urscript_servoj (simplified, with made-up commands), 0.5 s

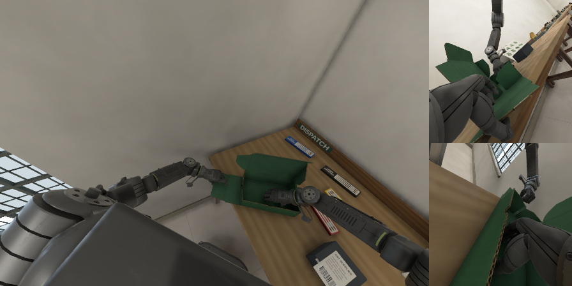R joints 50 40 -91 76 108 -36 -84, 448 -135 15, 11 2 -99, -8 100 1, 49, tips 13 8 105, 18 70 105, 3 71 105, -10 71 102, -23 73 92. L joints 18 32 -43 62 125 -58 -112, 428 124 19, 9 -54 -84, -14 83 -55, 29, tips 12 -11 91, 13 -68 92, 5 -37 63, -8 -33 55, -18 -33 50. Torso joints 865. Base. Head 24 49. Camera 120 33 731, 60 26 -76, 40 -92 0
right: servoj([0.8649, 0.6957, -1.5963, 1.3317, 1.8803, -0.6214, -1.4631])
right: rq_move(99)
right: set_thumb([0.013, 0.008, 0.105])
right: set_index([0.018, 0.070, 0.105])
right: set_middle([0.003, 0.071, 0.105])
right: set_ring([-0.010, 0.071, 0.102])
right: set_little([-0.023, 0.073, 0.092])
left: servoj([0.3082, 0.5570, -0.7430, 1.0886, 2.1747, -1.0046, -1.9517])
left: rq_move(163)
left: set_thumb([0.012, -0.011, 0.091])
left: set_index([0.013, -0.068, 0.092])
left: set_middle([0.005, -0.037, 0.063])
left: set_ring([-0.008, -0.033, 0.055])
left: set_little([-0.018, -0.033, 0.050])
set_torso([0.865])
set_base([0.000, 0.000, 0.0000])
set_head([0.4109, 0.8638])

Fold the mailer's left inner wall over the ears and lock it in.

right: servoj([0.8318, 0.6827, -1.5651, 1.2906, 1.9284, -0.6350, -1.5362])
right: rq_move(148)
right: set_thumb([0.015, 0.014, 0.105])
right: set_middle([0.003, 0.071, 0.106])
left: servoj([0.3096, 0.5711, -0.7427, 1.1155, 2.1716, -0.9994, -1.9280])
left: rq_move(177)
left: set_thumb([0.013, -0.012, 0.091])
left: set_index([0.013, -0.060, 0.092])
left: set_little([-0.018, -0.032, 0.050])
set_torso([0.864])
set_base([0.000, 0.000, -0.0007])
